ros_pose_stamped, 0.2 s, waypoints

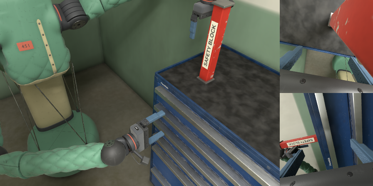R 835 245 189, 0 100 5, 0 5 -100, 110. L 690 567 418, 0 0 -100, 0 -100 0, 110. Camera 1261 -145 848, -62 43 -66, 57 82 0
right_pose: {position: {x: 0.8349, y: 0.2452, z: 0.1893}, orientation: {x: -0.691, y: 0.000, z: -0.002, w: 0.723}}
right_gripper: {position: 0.1098}
left_pose: {position: {x: 0.6897, y: 0.5675, z: 0.4185}, orientation: {x: 1.000, y: 0.000, z: 0.000, w: 0.000}}
left_gripper: {position: 0.1100}

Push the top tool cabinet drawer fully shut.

right_pose: {position: {x: 0.8358, y: 0.2389, z: 0.1892}, orientation: {x: -0.691, y: -0.001, z: 0.000, w: 0.723}}
left_pose: {position: {x: 0.6899, y: 0.5679, z: 0.4180}, orientation: {x: 1.000, y: 0.001, z: -0.001, w: 0.001}}
